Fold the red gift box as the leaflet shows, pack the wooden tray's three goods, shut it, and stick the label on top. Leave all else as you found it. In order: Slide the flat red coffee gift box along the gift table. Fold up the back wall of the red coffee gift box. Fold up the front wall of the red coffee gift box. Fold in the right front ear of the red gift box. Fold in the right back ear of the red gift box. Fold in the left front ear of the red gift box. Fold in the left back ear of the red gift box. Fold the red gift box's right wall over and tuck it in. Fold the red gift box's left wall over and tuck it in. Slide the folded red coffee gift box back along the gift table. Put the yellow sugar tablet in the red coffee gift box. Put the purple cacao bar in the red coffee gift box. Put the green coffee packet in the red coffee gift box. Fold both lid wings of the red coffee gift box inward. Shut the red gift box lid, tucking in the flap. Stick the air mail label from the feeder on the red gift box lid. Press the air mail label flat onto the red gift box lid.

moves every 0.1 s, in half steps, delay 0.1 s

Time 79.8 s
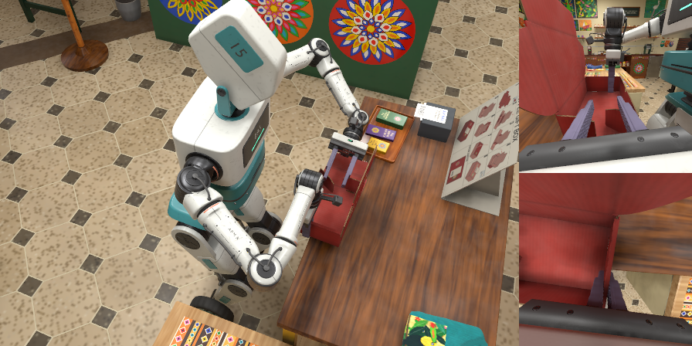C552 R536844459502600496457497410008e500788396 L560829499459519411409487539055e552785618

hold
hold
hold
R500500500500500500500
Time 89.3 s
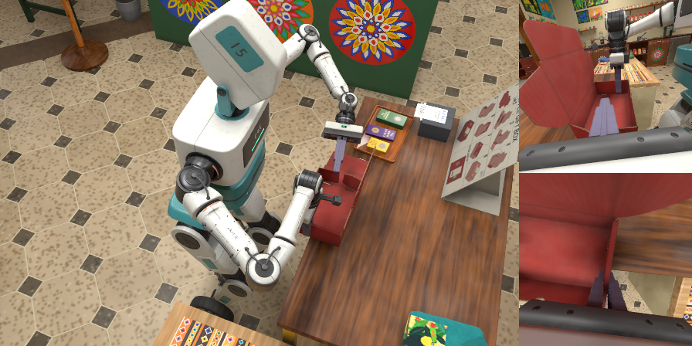C552 R536843459503600499458500409009e499784394 L562819505477529407403499523000e541775629

L467496577500460552500
L470506575499458555500
L474518573495460556500e414458522
L480526571491462556500
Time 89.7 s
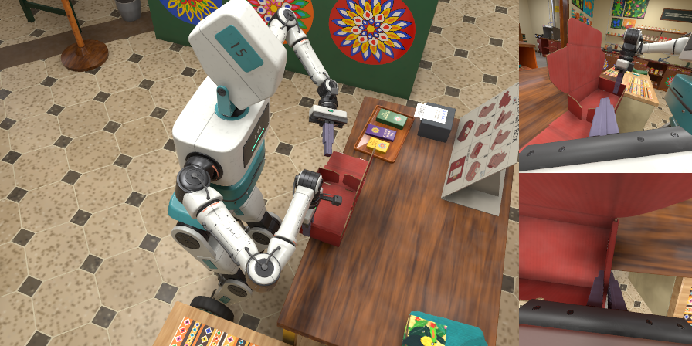C552 R536843459503600499458500409009e499784394 L556819523495524403407464496000e519764639

L486536566487464557500
L494548563485464558500
L502558558482468557500
L508566551478472557500
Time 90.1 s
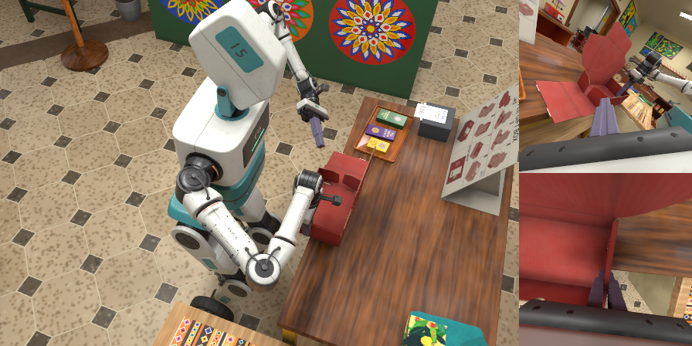C552 R536843459503600499458500409009e500784394 L553826538516517403436427477000e508759641

L518572544474474556500
L527578539473478555500
L535582531469482552500
L536576524469486545500e589582459
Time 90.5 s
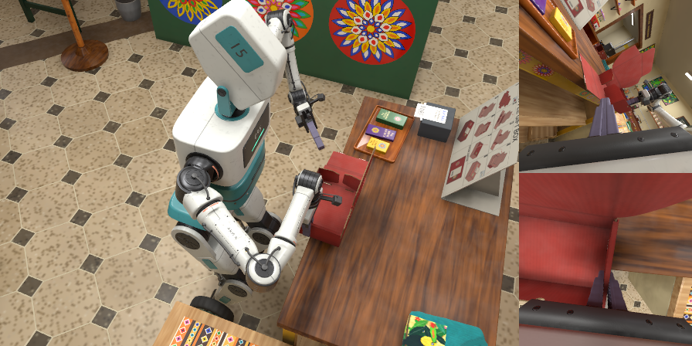C552 R536843459503600499458500409009e499784394 L556842549529507405478404486000e521768639

L524548512481492527500e547556472
hold
hold
hold
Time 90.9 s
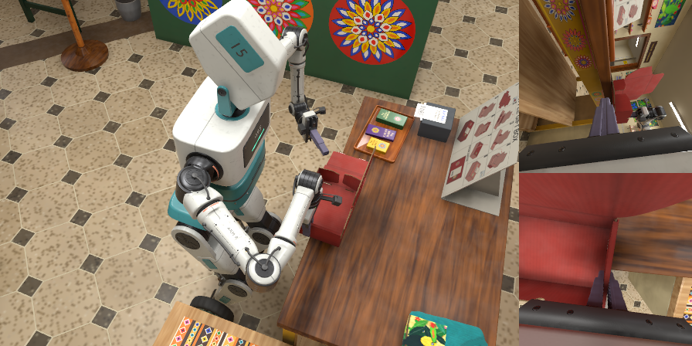C552 R536843459503600499458500409009e499784394 L561853552535500406500400500000e533780633

hold
hold
L514500481
L528498463
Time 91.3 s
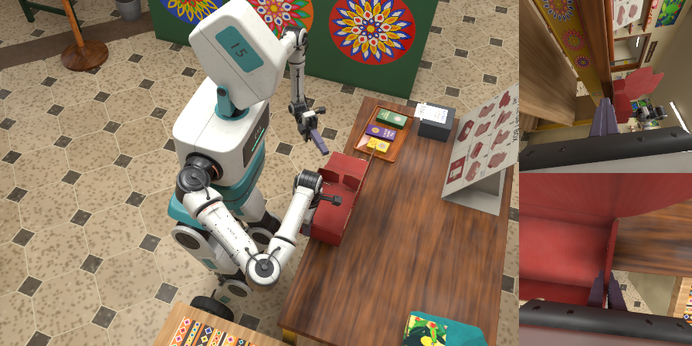C552 R536843459503600499458500409009e499784394 L562853552535501406500400499000e533779633

L532492457
L528484463
L515464474
L501444487500500500513
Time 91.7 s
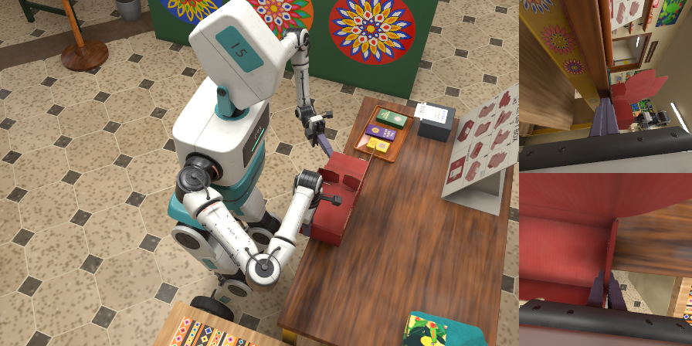C552 R536843459503600499458500409009e499784394 L568850543535500406500400500000e534780632

L494438485502502499500
L490440476504504498540
L487448464507508497540
L486458451509512496540
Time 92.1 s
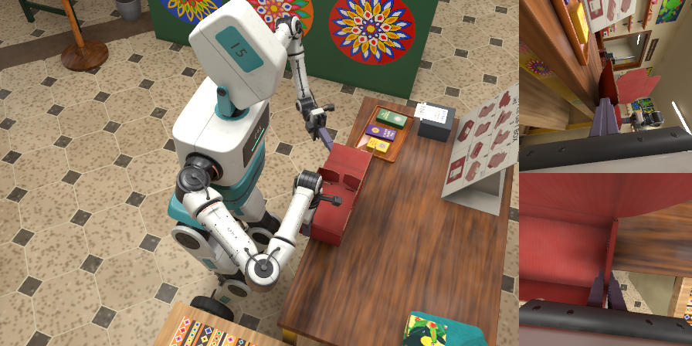C552 R536843459504600499458501409009e499784394 L566837539533503406499400497006e527771637

L489466442511514495540
L492474438513516495532
L489478437514518497500
L483480438514520497500
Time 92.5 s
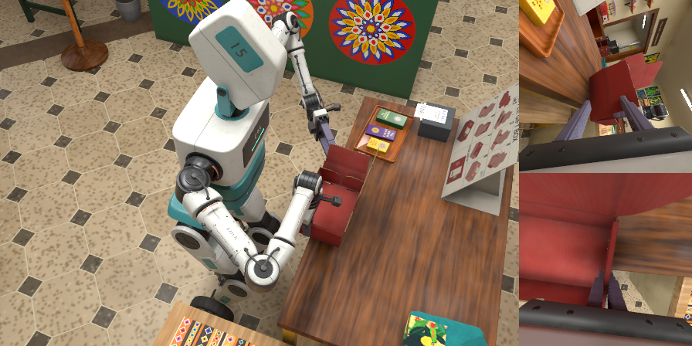C552 R536843459504600499457501410009e499784394 L564829526522511403495401488070e524768638

L478486442516522498500
L479492448521522498505
L485500463523520497500
L489504479522516495500
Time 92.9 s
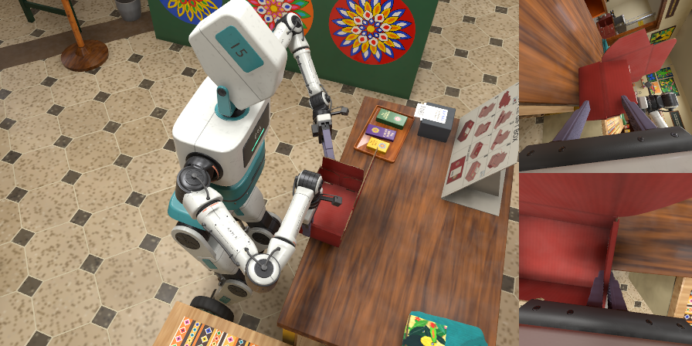C552 R536843459504600499458501409009e499784394 L559827514507524403489404475075e527769636

L489508485522514495500
L489508483524514496500
R498504501 L491508484524514496500
L494508490526512496503
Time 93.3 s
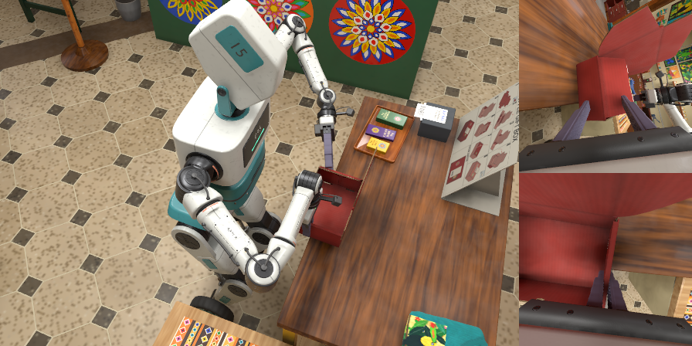C552 R536843459504600499458501409009e499784394 L558828510498540409482410461075e530771635

L492508490527510497503
L491512489534512494503
L493518488543514493500
L495522489549512493497
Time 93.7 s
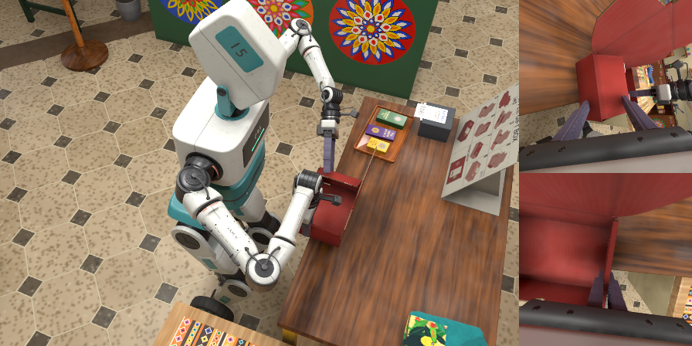C552 R536843459503600498458500409009e499784394 L557829508492561421473422443078e536773632

L496524491551510492493
L497528493550508490493
L497532497548506491493
L499536503549506493493
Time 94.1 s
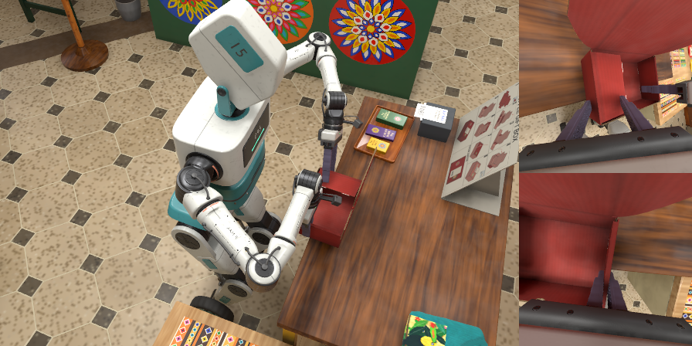C552 R536843459503600498458499409009e500784394 L557833506494586449464451421065e553778618

L500540506552506494493
L503538514549504493493
L506532519546502490493
L506522519535500490493
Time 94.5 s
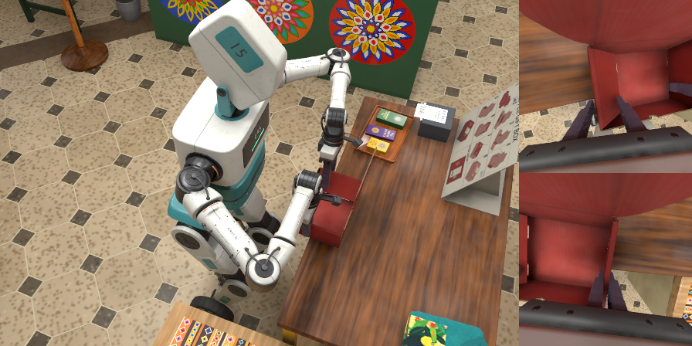C552 R536843459503600498458500409009e499784394 L557840508498599484459484410051e568779595

L507508517523500493493
L506500515513500495493
L505496513506500498493
L505496511500502500493
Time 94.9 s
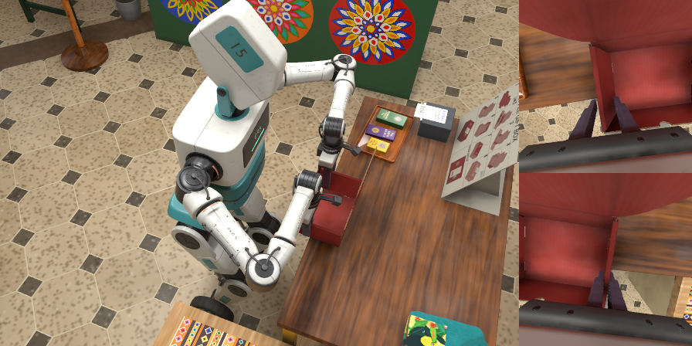C552 R536843459503600499458500409009e499784394 L558841511503600499459500409037e572778585

L504496509500500500493
L503494507500500500493
L502494506502500499493
L502494506502500499493
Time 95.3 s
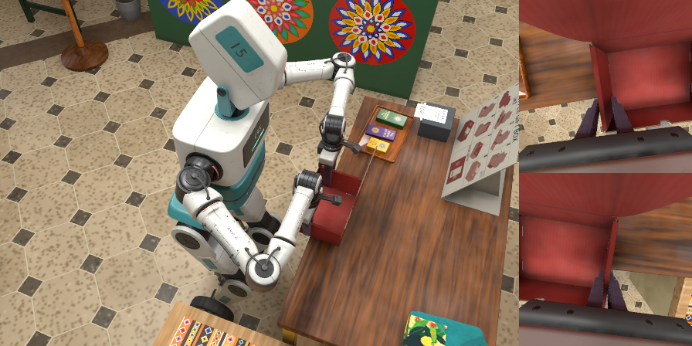C552 R536843460504600500458502409009e499784394 L559840512503600498459499409028e572777587

L503496507502500499493
L503496507
hold
L504500505504500498493
